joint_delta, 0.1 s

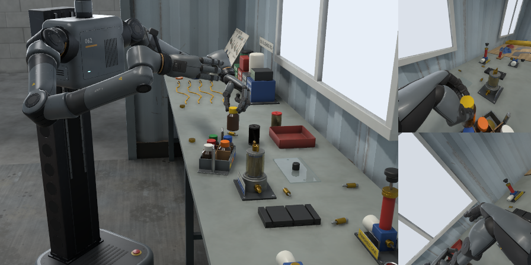R joints 34 45 -15 92 -79 47 -138, 614 -65 403, -8 97 -22, 100 7 -7, 96, tips 17 -13 122, 29 106 123, 6 107 125, -18 107 121. L joints 22 55 -28 117 42 -53 71, 612 159 203, 12 -56 -82, -99 -16 -3, 25, tips 17 -23 124, 25 -65 125, 6 -64 125, -13 -42 57. Torso joints 689. Base. Camera 1397 -1333 692, -50 80 -33, 85 53 0

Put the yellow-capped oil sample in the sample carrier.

R500500500500501500499500 L578449438439558522409485t503473492i499513496m500513495r500500500 B500500500
